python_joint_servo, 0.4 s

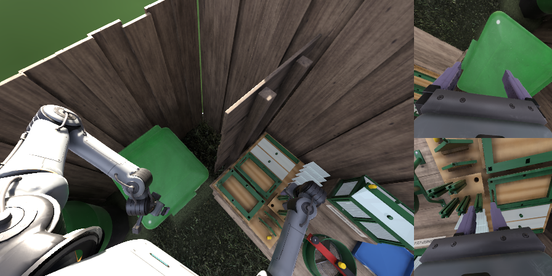R joints 3 0 5 87 12 -90 1, 446 -301 177, 0 0 -100, 32 95 0, 34. L joints 51 57 -120 136 -49 -58 152, 110 230 235, 0 0 -100, 0 100 0, 94. Torso joints 759. Base. Camera 212 28 1019, 35 19 -92, 48 -88 0
right.servo_j([0.053, 0.006, 0.093, 1.521, 0.210, -1.574, 0.019])
right.gripper.move(0.034)
left.servo_j([0.893, 0.997, -2.103, 2.369, -0.857, -1.008, 2.651])
left.gripper.move(0.094)
torso.move(0.759)
base.move(0.000, 0.000, 0.000)

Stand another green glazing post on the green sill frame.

right.servo_j([0.076, 0.014, 0.131, 1.492, 0.195, -1.567, -0.005])
left.servo_j([0.893, 0.996, -2.102, 2.369, -0.859, -1.008, 2.653])
